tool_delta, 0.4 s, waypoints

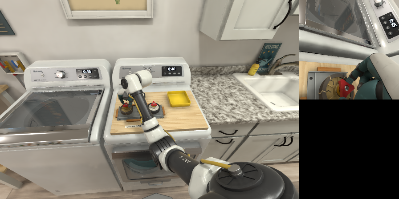R -132 487 530, 0 100 4, -88 -2 48, 14, tips 15 26 124, 15 66 125, 7 44 69, -10 40 61, -21 39 55. Base. Head -33 40. Camera 1544, 0 65 76, 100 0 0

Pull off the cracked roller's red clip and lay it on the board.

R500501491500500500487t501510497i501490498m500500496r500501496l500501498 B500500500
